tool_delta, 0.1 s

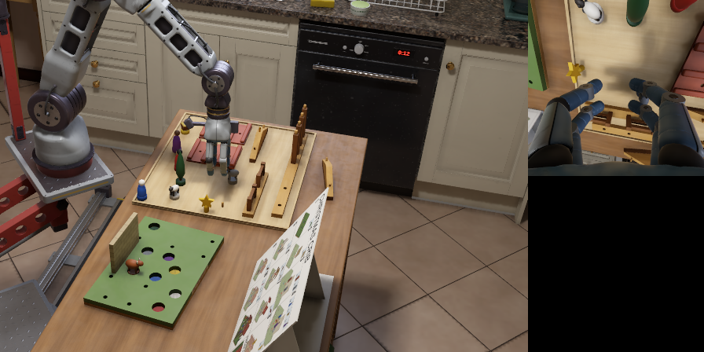R -61 1160 1661, 3 99 -13, 7 13 99, 37, tips 18 -27 147, 18 27 146, -18 26 146, -18 -27 146. Base. Camera 1253, 3 58 81, 100 -5 0

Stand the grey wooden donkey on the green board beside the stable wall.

R485538501500500473499t500500500i500500500m500500500r500500500 B500500500
